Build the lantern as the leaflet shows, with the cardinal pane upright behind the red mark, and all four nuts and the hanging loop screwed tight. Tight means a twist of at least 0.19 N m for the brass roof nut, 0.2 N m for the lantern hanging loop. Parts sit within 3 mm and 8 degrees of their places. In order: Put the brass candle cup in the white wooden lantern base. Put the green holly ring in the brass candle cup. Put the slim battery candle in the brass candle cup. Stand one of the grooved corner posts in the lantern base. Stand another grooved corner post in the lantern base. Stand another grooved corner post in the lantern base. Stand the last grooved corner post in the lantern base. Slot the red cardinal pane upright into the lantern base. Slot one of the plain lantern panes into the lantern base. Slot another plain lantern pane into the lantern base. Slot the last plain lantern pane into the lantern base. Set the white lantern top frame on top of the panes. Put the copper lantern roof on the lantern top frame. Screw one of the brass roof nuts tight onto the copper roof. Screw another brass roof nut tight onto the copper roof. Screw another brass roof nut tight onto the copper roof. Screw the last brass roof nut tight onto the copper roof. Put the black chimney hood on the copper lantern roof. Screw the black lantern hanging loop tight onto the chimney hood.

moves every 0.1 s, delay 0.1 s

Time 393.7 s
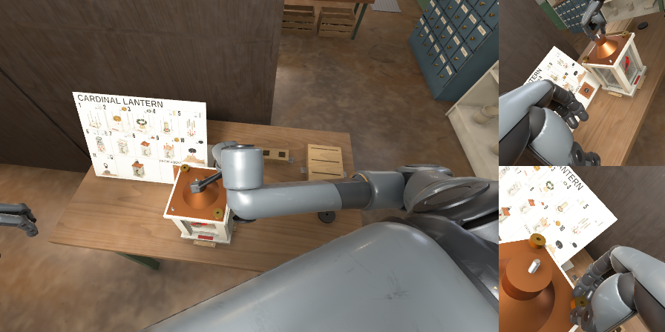C558 R484633331499600504468496595014t515530623i525559624m506563624r486543556e583600301 L390607279499600500439500421044t517484623i526423625m506423625r487460566e387529181 E477557

R504493502500468500500t498499500e530466509
R504492502501461500500t498499499i500501500m500503500e532457511
R503495500500459500500t499500499i500501499m500503500e526456511
R501499499499459500500t500496499i501507499m500506500r500499502e518457513 L500500500
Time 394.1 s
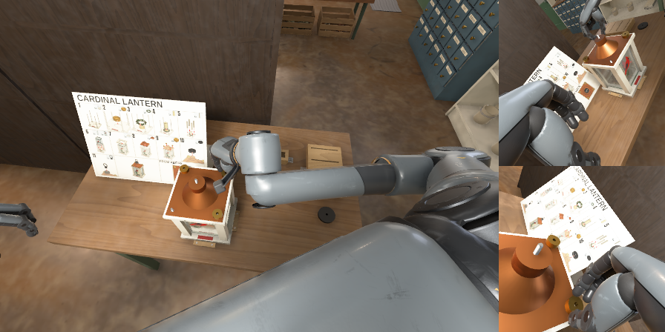C558 R484631331498600503424497565019t514528623i525561624m506565624r486543556e593584305 L390607278499600500439499421044t517484623i526423625m506423625r487460566e386529181 E477557

R499500499500459500500t501494500i501510500m500506500r500499505
R498499499500459501500t502496500i501508500m500504500r500500506
R499500499499460501500t502498501i500504501r500499505
R501503501499462500500r500499505
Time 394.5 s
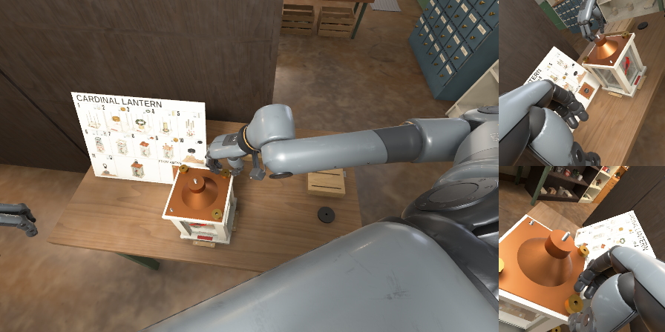C558 R484631331497600502402497517030t515523623i526570624m506570624r487542561e596567312 L390607278499600500439499421044t517484623i526423625m506423625r487460566e387529181 E477557

R501506501499467500500r500499504
R500505500499478501500r500499504
R500502499499488501500
hold
